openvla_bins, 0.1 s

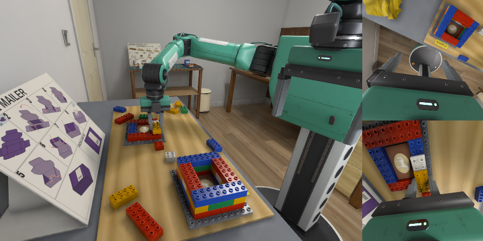R -101 23 731, -2 91 42, 98 -7 20, 30. L 226 1 319, -2 91 42, -51 -37 77, 110. Base. Camera 389, 3 -91 -42

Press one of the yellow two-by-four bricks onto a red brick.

128 130 129 128 128 128 0 128 128 128 128 128 128 255 128 128 128
